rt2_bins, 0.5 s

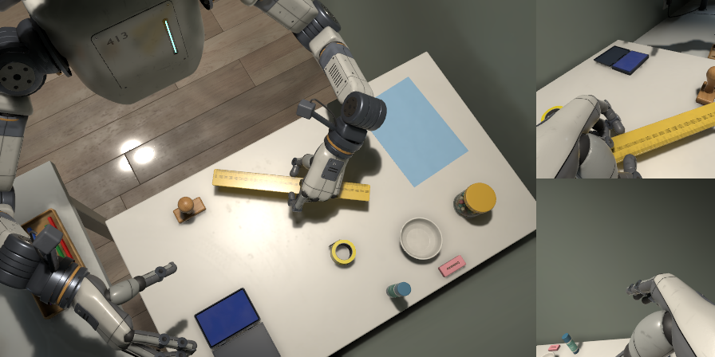R 496 -138 1073, 27 84 -47, 96 -20 20, 96, tips 15 -12 123, 21 106 124, 4 106 125, -13 107 122, -28 104 102. L 375 131 849, -29 -39 -87, -81 59 1, 17, tips 18 -24 107, 17 -68 108, 6 -44 66, -10 -40 59, -21 -40 53. Camera 572 -38 1805, -23 14 -96, 49 87 1

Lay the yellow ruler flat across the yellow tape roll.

0 128 128 128 128 128 128 0 128 128 128 128 128 128 128 128 128 128 128 128 128 128 128 193 139 136 127 127 196 248 128 127 128 129 129 127 128 128 128 128 126 127 128 128 128
